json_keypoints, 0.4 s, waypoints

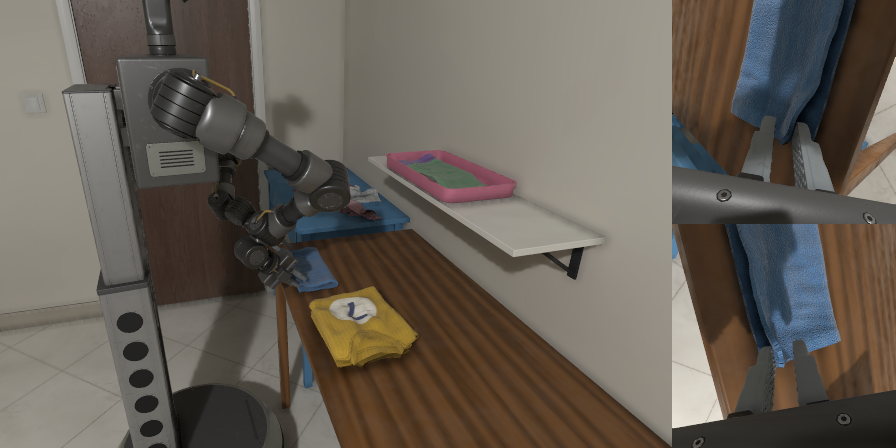R 351 -51 36, 70 22 -68, 70 -4 71, 18. L 373 175 37, 68 -25 -69, -70 4 -71, 18. Base. Camera 19 -1168 699, 35 86 -38, 93 -37 1
{"right": {"points": [266.2, -77.2, 117.2, 337.4, -50.4, 22.4, 364.0, -52.0, 49.6]}, "left": {"points": [290.8, 204.9, 119.1, 359.6, 175.9, 23.3, 386.1, 174.5, 50.1]}, "base": [0.0, 0.0, 0.000]}

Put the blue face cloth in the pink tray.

{"right": {"points": [252.1, -76.2, 125.8, 320.5, -49.2, 29.0, 347.9, -50.6, 55.5]}, "left": {"points": [269.6, 206.0, 126.7, 336.3, 177.0, 29.4, 363.4, 175.6, 55.7]}}
